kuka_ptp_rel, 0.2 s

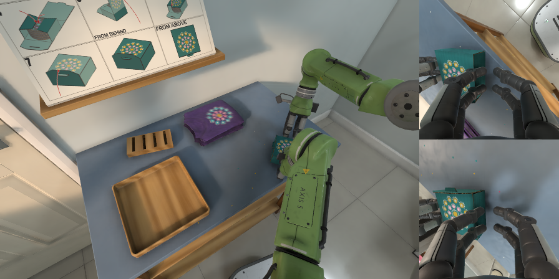R joints 3 20 40 21 58 -124 79, 518 -160 836, -31 26 -91, 72 -56 -40, 15, tips 18 -15 146, 18 15 147, -18 16 147, -18 -13 145. L joints -40 -16 22 96 27 -93 29, 401 -68 834, 32 -25 -91, -71 57 -41, 10, tips 19 14 146, 18 -12 146, -18 -12 146, -18 14 147. Torso joints 777. Base. Camera 159 273 1399, 60 -19 -77, -32 -95 -2

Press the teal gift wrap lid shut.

R: GRIP(15.0)
R: SET_ring({ring_x 0.0, ring_y -0.4, ring_z 1.2})
L: GRIP(12.3)
